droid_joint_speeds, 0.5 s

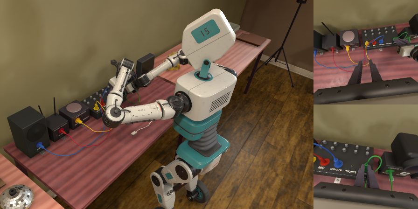R joints 96 -10 -119 73 -126 55 -86, 607 127 76, 69 15 -71, 20 -98 -1, 10. L joints 106 76 -80 126 89 -97 61, 418 340 252, 37 7 -93, 20 -98 0, 26. Torso joints 320. Base. Camera -583 1074 1180, 52 -59 -61, -68 -72 11

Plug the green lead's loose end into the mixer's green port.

[0.02, 0.00, 0.01, 0.02, -0.02, 0.01, 0.02, 1.00, 0.00, 0.00, 0.00, 0.01, 0.00, 0.00, 0.00, 0.79, 0.001, 0.000, 0.000, 0.000]
